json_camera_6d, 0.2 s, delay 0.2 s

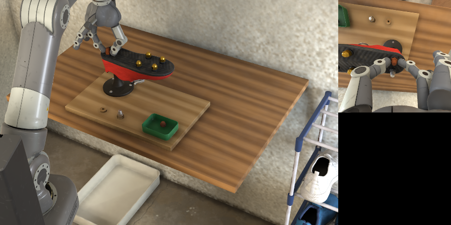R -203 -212 1865, 3 77 64, -89 -27 37, 18, tips 0 -23 175, 30 105 171, 0 19 177, -30 105 172. Camera 1211, -3 -77 -64
{"arm": {"position": [-0.203, -0.212, 1.865], "rotation": [-0.462, 0.579, -0.672, -0.886, -0.273, 0.374], "gripper": 0.018, "thumb": [0.000, -0.023, 0.175], "index": [0.030, 0.105, 0.171], "middle": [0.000, 0.019, 0.177], "ring": [-0.030, 0.105, 0.172]}}

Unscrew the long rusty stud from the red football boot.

{"arm": {"position": [-0.203, -0.213, 1.866], "rotation": [-0.966, 0.189, -0.175, -0.255, -0.612, 0.749], "gripper": 0.015, "thumb": [0.000, -0.021, 0.175], "index": [0.030, 0.124, 0.157], "middle": [0.000, 0.018, 0.177], "ring": [-0.030, 0.125, 0.157]}}
